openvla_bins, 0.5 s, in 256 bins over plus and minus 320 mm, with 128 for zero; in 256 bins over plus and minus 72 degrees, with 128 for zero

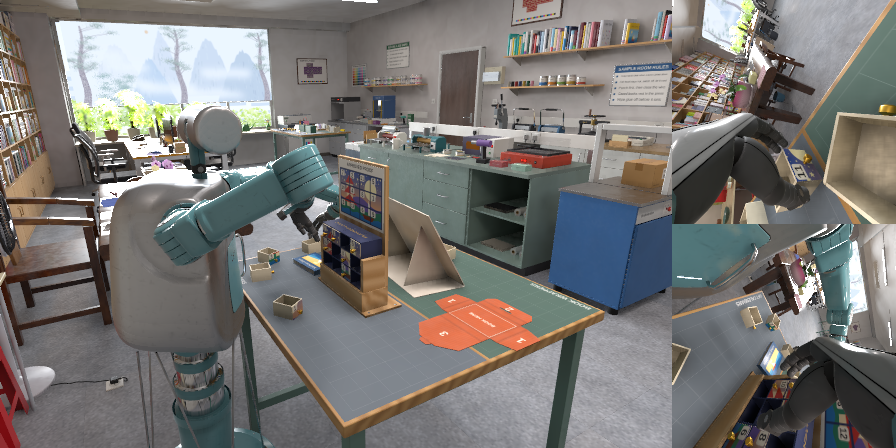R -77 28 1237, 39 79 46, -48 -25 84, 68, tips 15 5 125, 21 88 125, 4 88 126. L -74 64 1732, -31 95 4, 59 23 -78, 64, tips 15 -8 124, 21 -87 125, 4 -87 125. Base. Camera 628, -3 -95 -30

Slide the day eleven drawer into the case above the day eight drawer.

128 128 128 128 128 128 182 128 128 128 128 128 128 128 128 128 126 134 128 128 128 129 166 128 130 128 128 127 128 128 128 128 128 128 128
